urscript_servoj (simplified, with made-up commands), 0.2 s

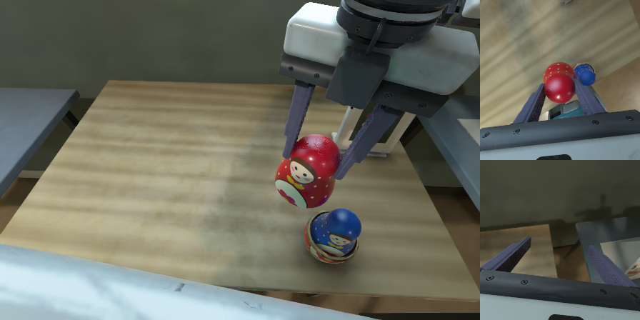R joints 81 45 -56 82 -125 87 37, 673 -351 207, 60 -11 -79, -17 -99 1, 128. L joints 117 3 -88 95 -62 92 73, 332 -59 208, 0 0 -100, -32 -95 0, 62. Torso joints 391. Base. Head 10 54. Camera 142 13 441, 58 10 -81, 17 -98 0
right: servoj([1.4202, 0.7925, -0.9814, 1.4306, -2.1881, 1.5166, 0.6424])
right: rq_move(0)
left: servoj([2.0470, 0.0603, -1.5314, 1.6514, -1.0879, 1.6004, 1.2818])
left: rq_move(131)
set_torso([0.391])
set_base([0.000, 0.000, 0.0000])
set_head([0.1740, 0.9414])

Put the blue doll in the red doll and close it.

right: servoj([1.4181, 0.7936, -0.9817, 1.4317, -2.1880, 1.5151, 0.6432])
left: servoj([2.0884, -0.0277, -1.5258, 1.6082, -1.0514, 1.5728, 1.4815])
left: rq_move(154)
set_base([0.000, 0.000, -0.0003])
set_head([0.1753, 0.9411])
